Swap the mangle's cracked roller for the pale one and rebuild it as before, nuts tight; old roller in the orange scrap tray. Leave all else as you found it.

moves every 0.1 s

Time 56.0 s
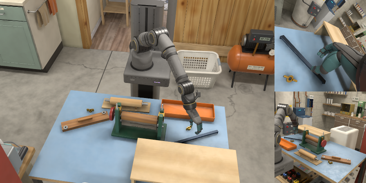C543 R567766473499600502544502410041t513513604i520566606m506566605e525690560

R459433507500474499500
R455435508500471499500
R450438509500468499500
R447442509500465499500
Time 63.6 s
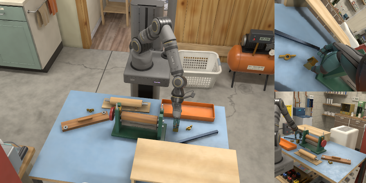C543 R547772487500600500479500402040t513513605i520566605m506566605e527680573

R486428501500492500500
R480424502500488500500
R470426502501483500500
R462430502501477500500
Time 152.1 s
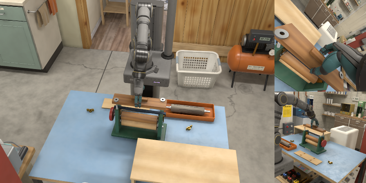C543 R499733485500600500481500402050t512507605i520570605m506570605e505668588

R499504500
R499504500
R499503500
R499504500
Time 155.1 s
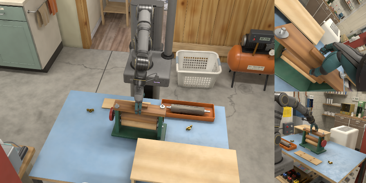C543 R499745486499600501480500402059t513503605i520574605m506574605e506669585

Rt500497500m499504500
hold
R500498500t500501500
R504488500500499500500
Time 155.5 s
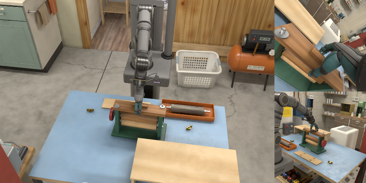C543 R500744486499600501480500402065t512500605i520578605m505578605e506669585

R511477501500496500500
R530471502500490500500
R551473503500483500500
R568484504500476499500
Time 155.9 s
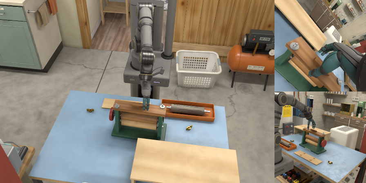C543 R511736486499600500493500400065t512501605i520578605m505578605e506668588

R578495504500473499500
R580508504500472499500
R580518504500472499500
R577528504500473499500
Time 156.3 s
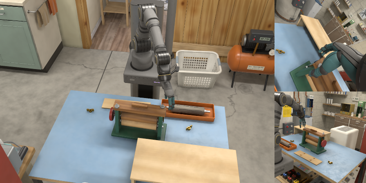C543 R538739488499600500525500403065t512501605i520578605m505578605e509669586

R573538504500474499500
R566549504500477499500
R558558504499480499500
R544567503499485499500
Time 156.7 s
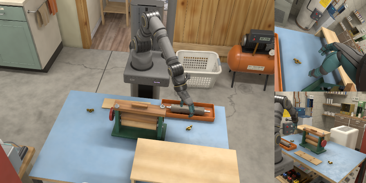C543 R560755489500600500550500413065t512501605i520578605m505578605e514674576

R530571502499489499500
R516566501
R506554500
R501534500
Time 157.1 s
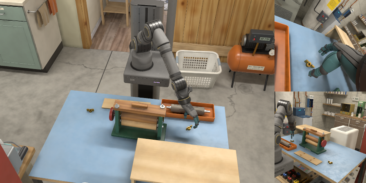C543 R566776489500600500556500417065t512501605i520578605m505578605e518682565

hold
R498505500500500500500
R498501500
hold
hold
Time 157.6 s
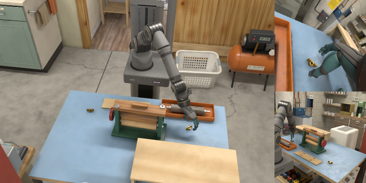C543 R566779489500600500556500417065t512501605i520578605m505578605e518684564

R499508500500501500500t500505500i500494500m500495500
R499517500500502499500t500511500i500488500m500489500
R499522500t500511500i500487500m500488500
R499522500t500511500i500489500m500488500
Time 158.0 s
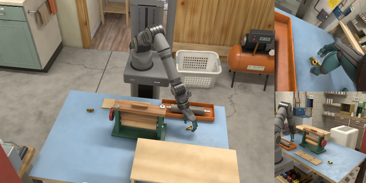C543 R566783489501600500555500416047t513509605i520568605m505569606e519686562

R499514500500501500500t500504500i500495500m500495500
Rt500503500i500497500m500496500
Rt500503500
Rt500502500i500498500m500498500
R499500500t501509498i499495499m500495498
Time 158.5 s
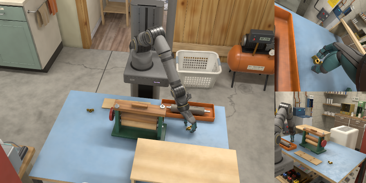C543 R566787489500600500554500416034t513515605i520562605m505562605e520688560

Rt500502500i500499500m500499500
Rt500504500i500496500m500495500
Rt500502501
Rt500504500i500496500m500495500
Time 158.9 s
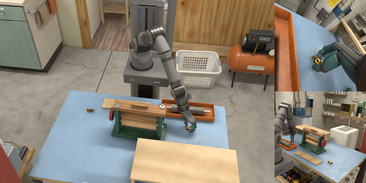C543 R566787489500600500554500416025t513520605i520557605m505557605e520688560

Rt500505500i500496500m500495500
Rt500505500i500496500m500495500
Rt500504500i500496500m500495500
Rt500505500i500495500m500495500
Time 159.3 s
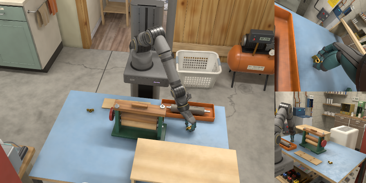C543 R566787489500600500554500416015t513525605i520553605m505552605e520688560

Rt500501500i500495500m500497500
Ri500495500m500501500
Rt500505499i499499500m500498499
Rt500510497i499499499m500496498
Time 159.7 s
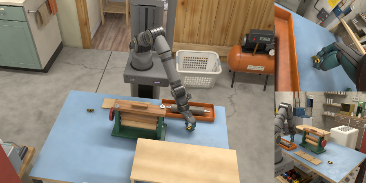C543 R566787489500600500554500416013t513524605i521550606m505551606e520688560

hold
Rt501510497i499496498m500495498
hold
hold
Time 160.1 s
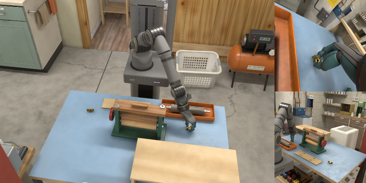C543 R566787489500600500554500416011t513527604i520551605m505550605e520688560

R499489500
R498477500
R495457500500502500500
R490441499500505500500
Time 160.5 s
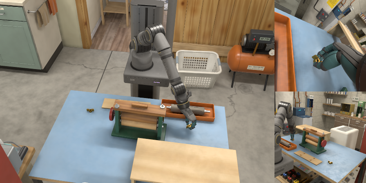C543 R566781489500600500554500416011t513527604i520551605m505550605e519685563

R482429499500510500500
R474424498500515500500m500494498
R464425497501520500500t500511497i499495499
R455428495501525500500i499494498m500493497
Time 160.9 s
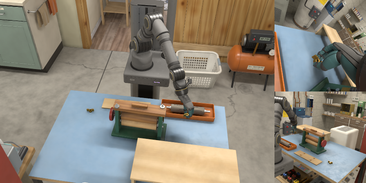C543 R559757489500600500541500409011t513527604i520551605m505550606e517675576

R445434494501530501500
R439441493500534501500
R437453493500535501500t501512497
R440466494500534501500
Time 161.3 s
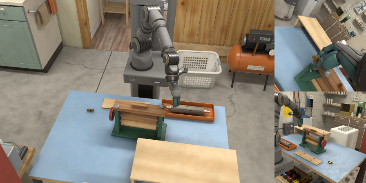C543 R540736487500600500506500400011t513526605i520550605m506549605e515670586

R453484495501526501500
R469499496501517501500
R484506497e506501498
R493505499500504501500e505501499
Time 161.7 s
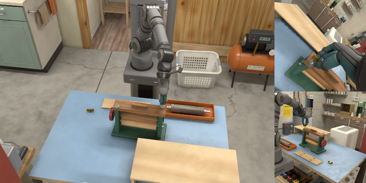C543 R528733485500600501482501402011t513527605i520550605m506549605e514669586

hold
R499500500
hold
Rt500509497i500496499m499496499
